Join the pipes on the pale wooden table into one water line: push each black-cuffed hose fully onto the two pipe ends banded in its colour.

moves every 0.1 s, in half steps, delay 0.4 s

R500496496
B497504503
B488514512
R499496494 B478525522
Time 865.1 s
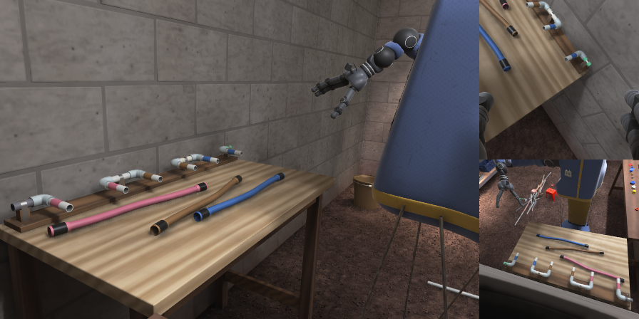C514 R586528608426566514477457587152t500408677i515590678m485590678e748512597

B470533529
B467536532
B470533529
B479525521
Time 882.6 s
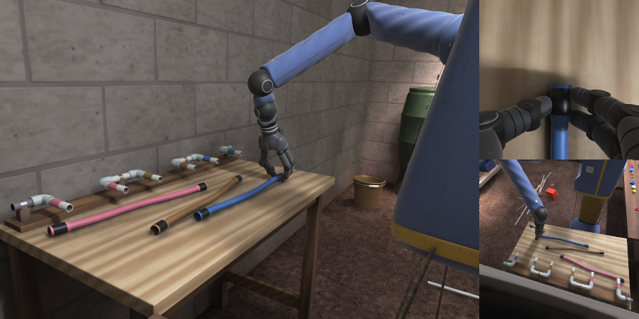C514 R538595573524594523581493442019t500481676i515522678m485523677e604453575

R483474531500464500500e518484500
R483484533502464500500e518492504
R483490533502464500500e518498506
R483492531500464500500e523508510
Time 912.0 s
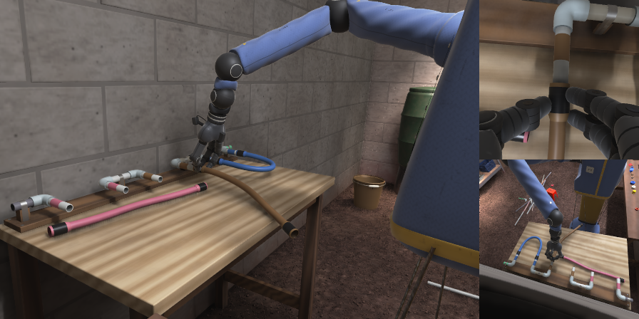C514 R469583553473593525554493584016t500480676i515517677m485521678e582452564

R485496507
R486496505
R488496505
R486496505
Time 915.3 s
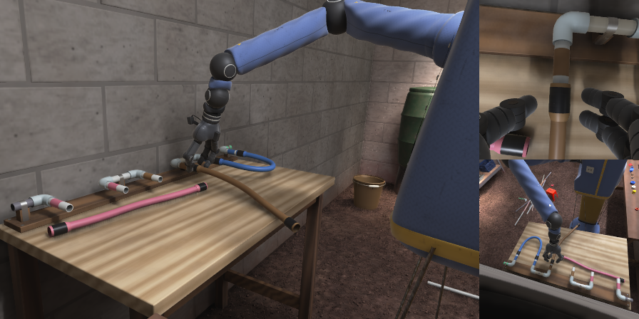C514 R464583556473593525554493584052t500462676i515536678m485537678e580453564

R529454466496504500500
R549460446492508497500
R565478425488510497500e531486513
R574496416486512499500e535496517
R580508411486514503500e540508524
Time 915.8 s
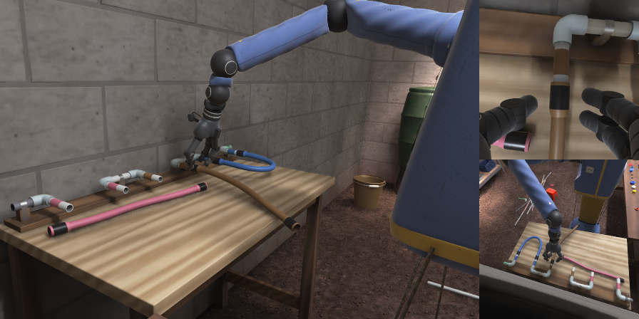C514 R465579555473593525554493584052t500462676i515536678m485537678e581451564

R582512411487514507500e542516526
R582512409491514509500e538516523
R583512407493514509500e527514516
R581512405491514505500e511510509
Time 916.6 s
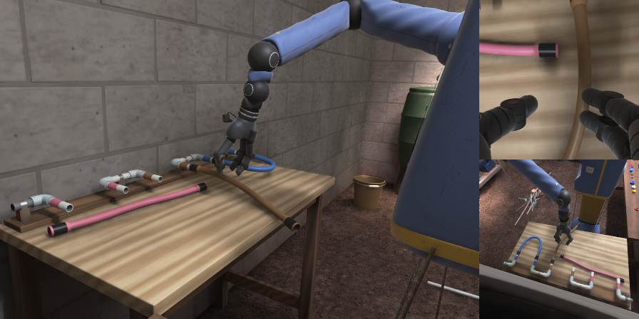C514 R495577522470594516567508574051t500462676i515536678m485537678e595449570

R574514410477514462500e467510487
R572512416475514460500e469522489
R569512420475514460500e474526496
R561514429481512468500
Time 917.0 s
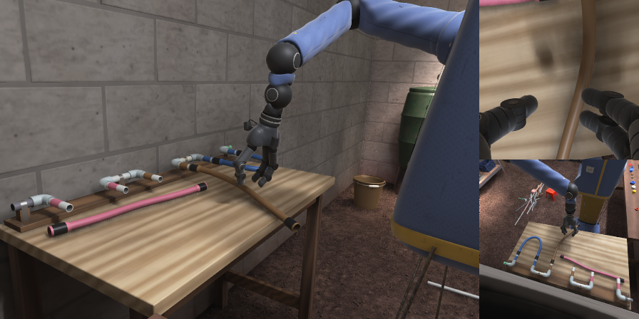C514 R510580506475596512574511567051t500462676i515536678m485537678e592448569

R550516440486510477500
R534520455489506485500
R521520472495504491500
R511512485
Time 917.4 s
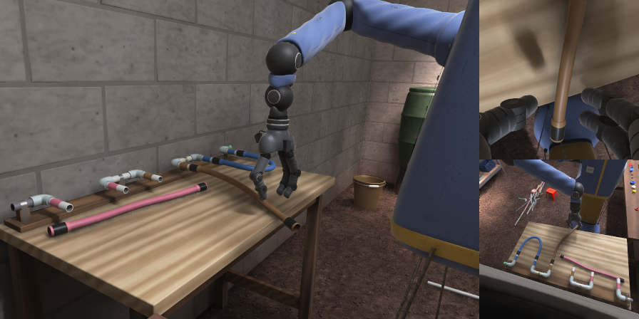C514 R528583486503600496582500557051t500462676i515536678m485537678e585451566

hold
hold
hold
R497512494498498500500t500505500i500495500m500495500
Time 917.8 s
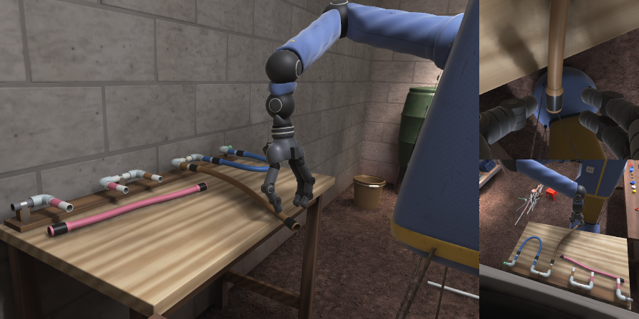C514 R537588476514598489585494553051t500462676i515536678m485537678e581457565

R493524489498498498500
R497534488498498498500
R501534488498498498500t500504500i500496500m500495500
R503530490t500504500i500496500m500495500
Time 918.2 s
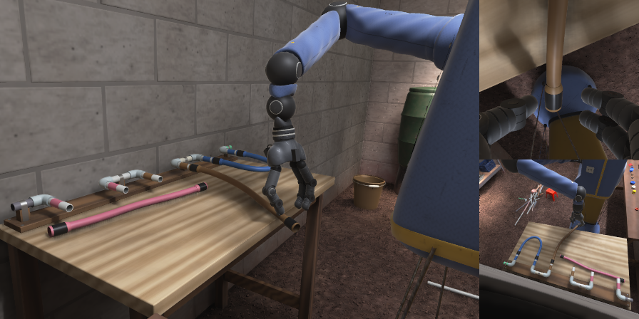C514 R537588476515598488585493552051t500462676i515536678m485536678e581458565

R505522494t500504500i500496500e496514502
Rt500504500i500496500m500496500
Rt500504500i500496500m500496500
Rt500504500i500496500m500496500
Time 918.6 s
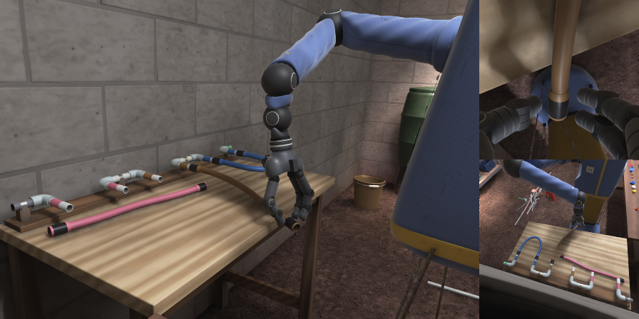C514 R537596474517598487584493554039t500468676i515530678m485530678e578463565

Rt500504500i500496500m500496500
Rt500504500i500496500m500496500
Rt500504500i500496500m500496500
Rt500499500i500501500m500499500
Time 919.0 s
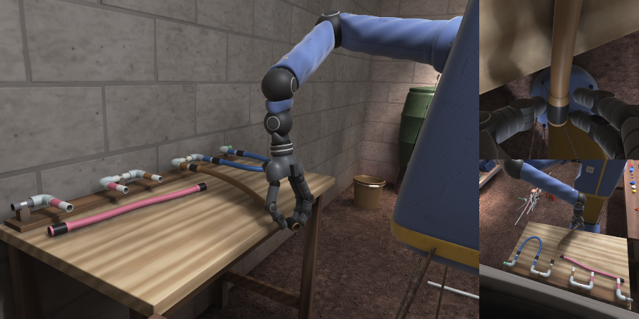C514 R537598473517598487584493554029t500473676i515525678m485525678e577465565

Rt500509497i500494498m500494498
Rt500518493i500486495m500487495
Rt500526489i500480493m500481493
Rm500481493
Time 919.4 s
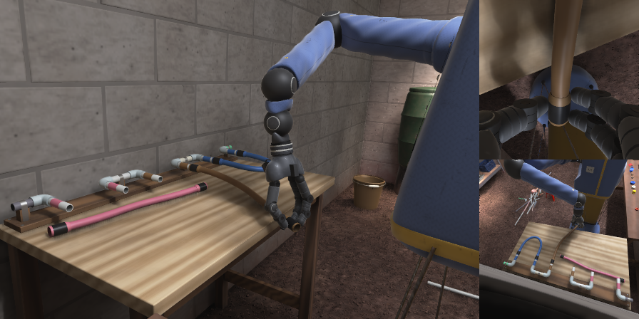C514 R537598473517598487584493554024t500476677i515523678m485522678e577465565

Ri500479492
R498496496m500481493
R492482497502504500500
R482462498502510502500
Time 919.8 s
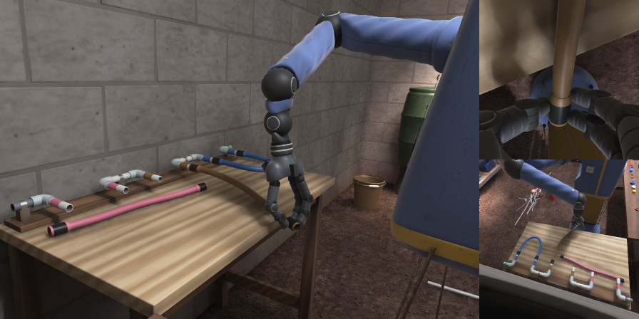C514 R537598473517598487584493554020t500479676i515522678m485521678e577465565

R466442497500522500500
R452432498500534500500
R436438500498544500500
R428452500496550498500
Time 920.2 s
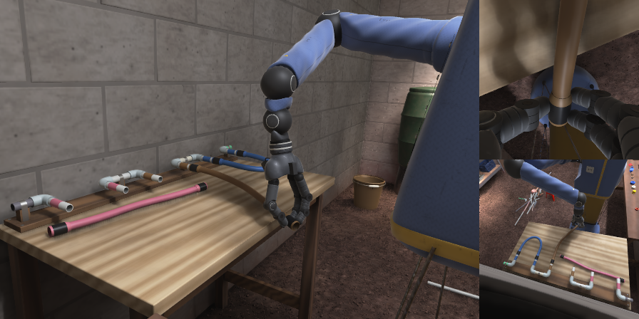C514 R536596473516598487585493552020t500479676i515522678m485521677e577464564

R423468503494554497500e509508507
R425482503494554499500e509516509
R427490506494554501500
R429492506494554503500
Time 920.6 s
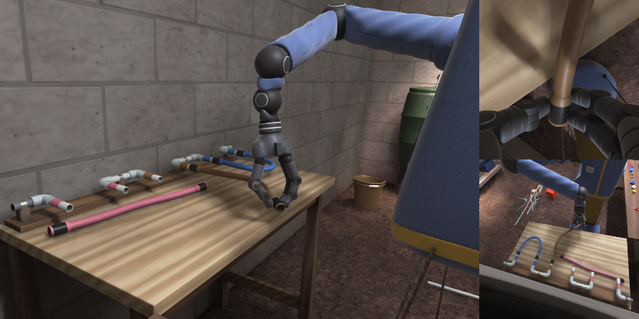C514 R525583473512598482596493528020t500479676i515522678m485521677e580459565

R431492510494554503500
R435496510494554503500
R434496514494554503500
R436498516495554506500e511530511
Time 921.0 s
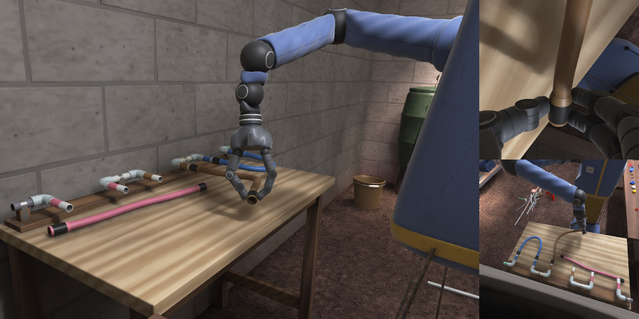C514 R511580474506597475600492493020t500479676i515522678m485521677e581461566

R438500521495554506500e513524511
R442502521497554506500
R444502525498554504500
R443502529500554504500
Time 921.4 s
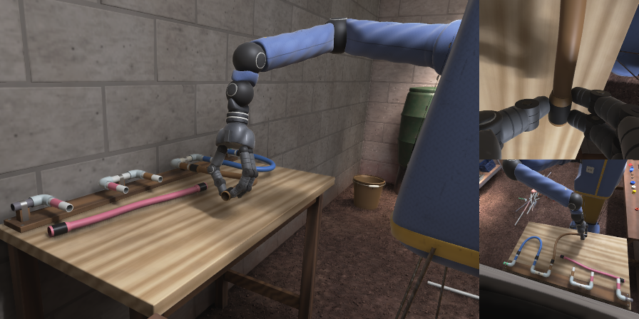C514 R494579477491595470587492451020t500479676i515522678m485521677e583469569

R445504533502554502500
R449506534502556502500
R451506536502556502500e481512490
R450504540502554500500e477506488
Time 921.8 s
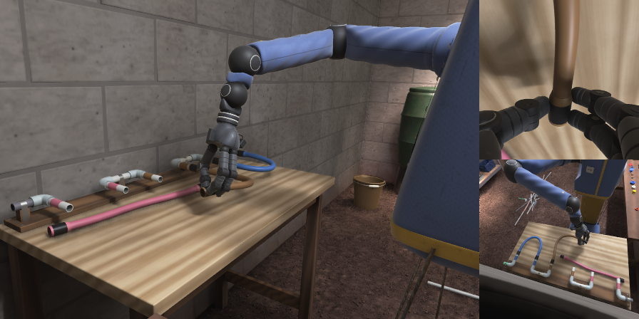C514 R481579483478594473561492421020t500479676i515522678m485521677e584474570

R452504544502554500500e477510488
R454508546502556502500e475510486
R456508548502556502500
R456506548502554500500
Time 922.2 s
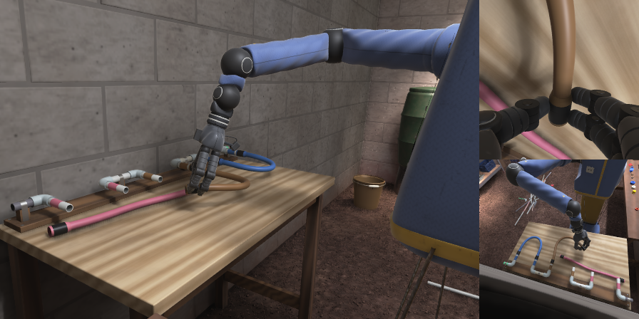C514 R471581490469594483529493405020t500479676i515522678m485521677e581477569

R456508548502554500500
R458508548502552500500
R466506539502542500500
R475502530502532500500
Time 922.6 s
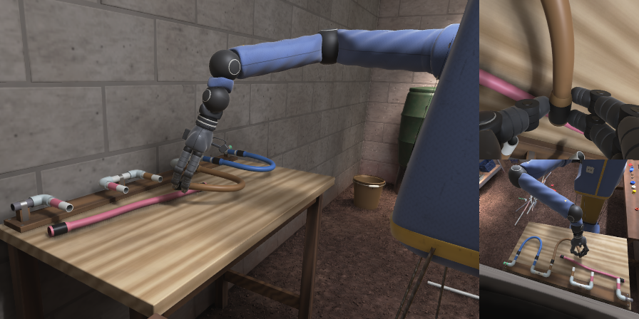C514 R461583500465594497490493401020t500479676i515522678m485521677e575478566

R487500515502518502500
hold
hold
hold
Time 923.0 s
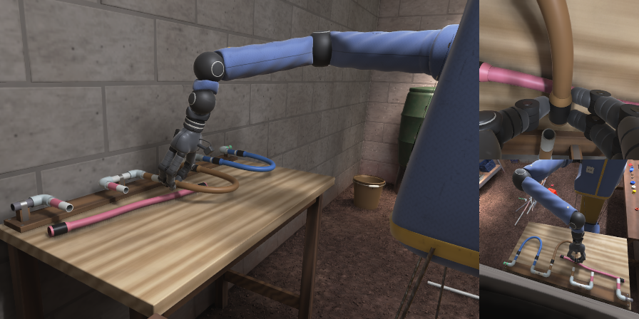C514 R451585512467594510453493412020t500479676i515522678m485521677e568481561

R498496500
R496496502
R493494505502502500500
R493494505e498496498
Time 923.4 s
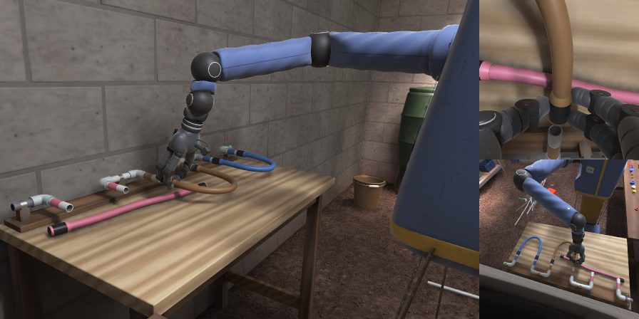C514 R450585513467594512448493415020t500479676i515522678m485521677e567481560

R491494505502500502500e496498498
R491494505502500502500
R493496505
R494496503
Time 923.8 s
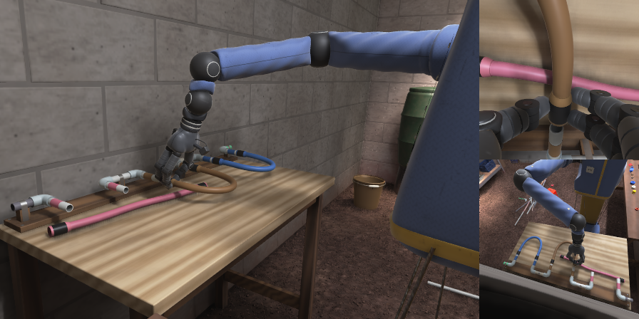C514 R449585514467593513448493415020t500479676i515522678m485521677e567481560

R492496503
R490496503
R490498505
R490498503
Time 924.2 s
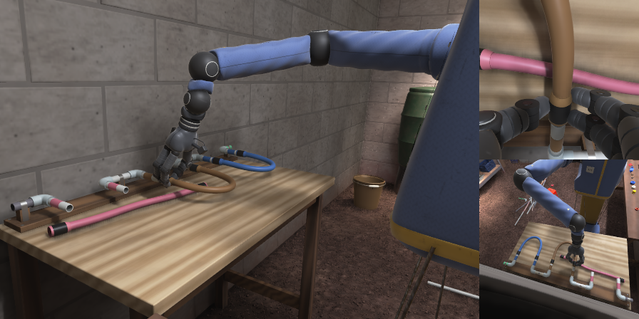C514 R447584516466593514448493415020t500479676i515522678m485521677e566480560

R492498503
R492496503
R490496505
R488496505
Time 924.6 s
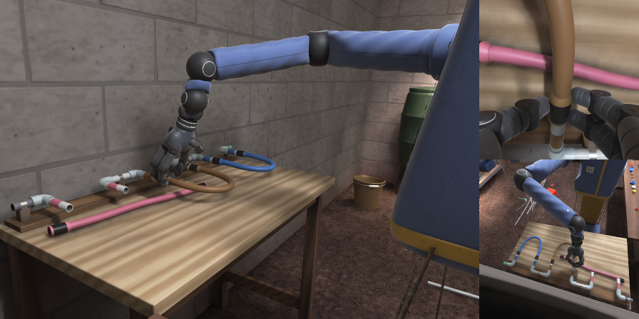C514 R445584517466593514448493415020t500479676i515522678m485521677e566480559

R487496507502500502500
R487496507
R487496507
R485496509
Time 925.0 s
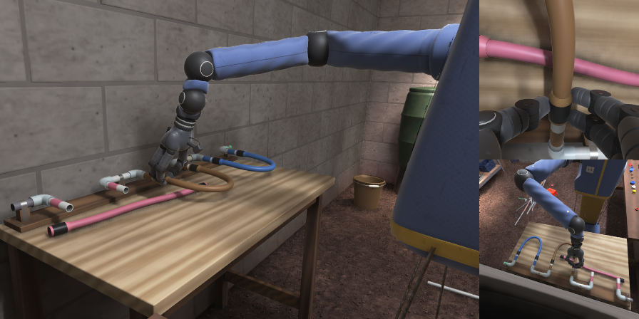C514 R444584518466593513448493415020t500479676i515522678m485521678e565481559

R483496509
R481496510
R481496510
R481494512
